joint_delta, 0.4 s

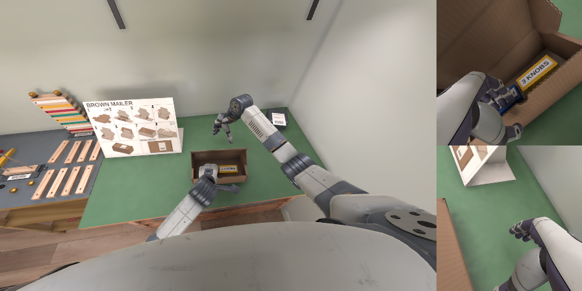R joints 40 17 -34 80 44 -84 -2, 587 -103 121, -29 -2 -96, 78 57 -25, 96, tips 16 -12 123, 21 106 124, 4 106 125, -12 107 121, -28 104 102. L joints 1 8 -51 116 -21 -78 39, 388 -29 73, 8 -2 -100, -97 21 -9, 35, tips 15 -22 124, 21 -72 125, 4 -72 125, -12 -72 121, -28 -74 110. Torso joints 773. Base. Head -9 54. Camera 122 -11 704, 58 -9 -81, -15 -99 0

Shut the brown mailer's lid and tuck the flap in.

R500500500500499500500500t499501500i500500500m500500500r500500500l500500499 L502519481588517470457501t500500500i500499500m500500500r500500500l500500500 B500500500 E500500
